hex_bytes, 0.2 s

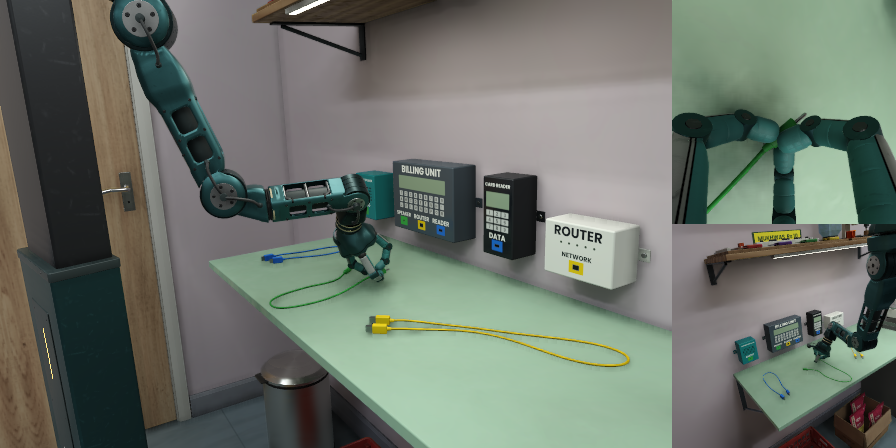R 83 396 1195, 49 84 24, 76 -28 -59, 4, tips 0 -14 136, 3 2 129, -12 7 136. Base. Camera 420, -1 22 98, 100 6 0

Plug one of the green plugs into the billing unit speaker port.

8368207A0800800800FFF80081A7FF7EC7F67F580D7F37FF800800800
